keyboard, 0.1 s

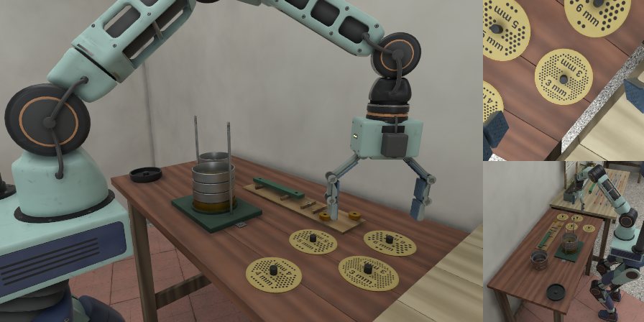R 239 255 503, -1 100 0, 100 1 -4, 138. Base. Camera 373, -1 27 96, 100 2 0

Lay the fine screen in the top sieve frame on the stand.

> d1 f7
